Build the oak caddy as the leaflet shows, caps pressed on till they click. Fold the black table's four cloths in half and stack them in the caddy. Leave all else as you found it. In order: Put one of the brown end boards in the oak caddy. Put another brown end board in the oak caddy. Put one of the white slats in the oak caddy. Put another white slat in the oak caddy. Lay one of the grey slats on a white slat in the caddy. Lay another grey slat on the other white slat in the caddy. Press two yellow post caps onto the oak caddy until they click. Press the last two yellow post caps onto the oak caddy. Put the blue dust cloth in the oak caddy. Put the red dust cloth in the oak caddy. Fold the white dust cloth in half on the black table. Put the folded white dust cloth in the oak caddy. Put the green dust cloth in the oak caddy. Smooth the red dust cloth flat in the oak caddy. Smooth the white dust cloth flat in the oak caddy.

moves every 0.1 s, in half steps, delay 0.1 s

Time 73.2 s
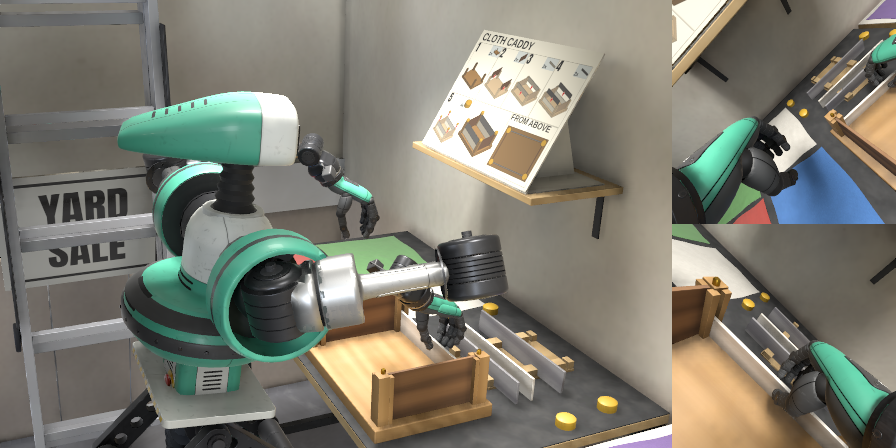C520 R553695621506599508579490560016t515531624i521563625m504562625r487563622l472565609e553615526 L514657680500600500403500477030t515475625i521430626m504430625r487431621l472428609e407623685

R522458506
R540470510
R552484512
R559494515501502502500
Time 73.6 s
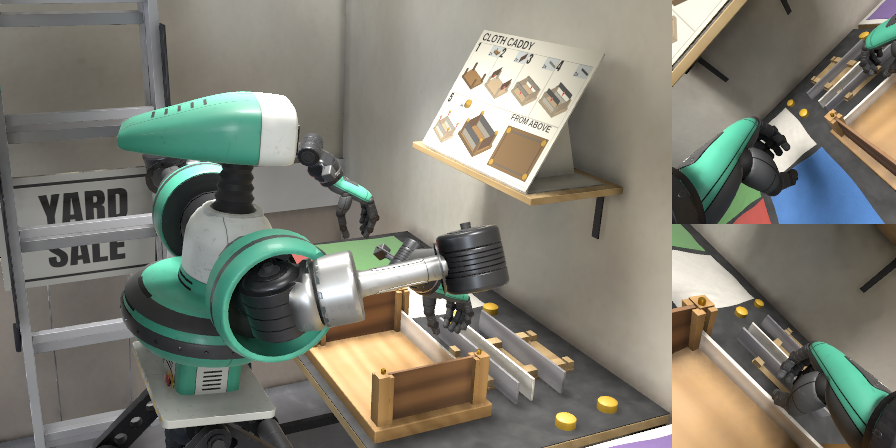C520 R558687622506599508579490560016t515531624i521563625m504562625r487563622l472565609e552611524 L514657680501600500403500477030t515475625i521430626m504430625r487431621l472428609e407623685

R559502515
R559502515
R559502515500500500500
R558504513
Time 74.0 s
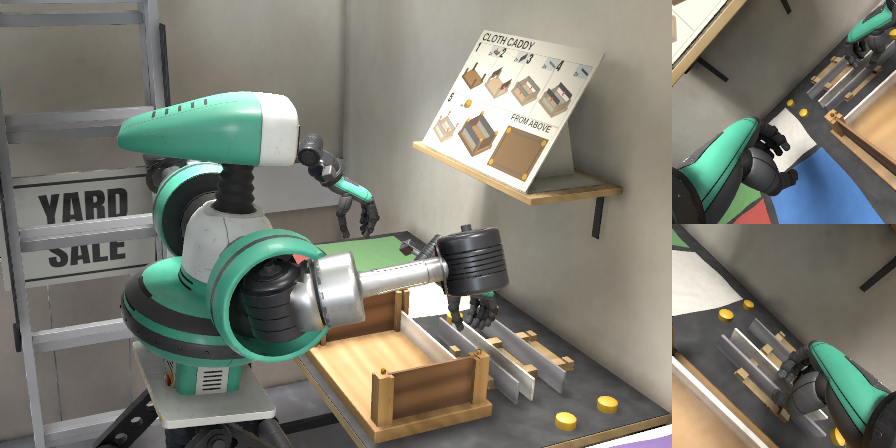C520 R571687625505600508580491559016t515531624i521563625m504562625r487563622l472565609e552612525 L514657680500600500403500477030t515475625i521430626m504430625r487431621l472428609e407623685

R555516513500502500500
R548526512
R530534508
R513536502500500500500
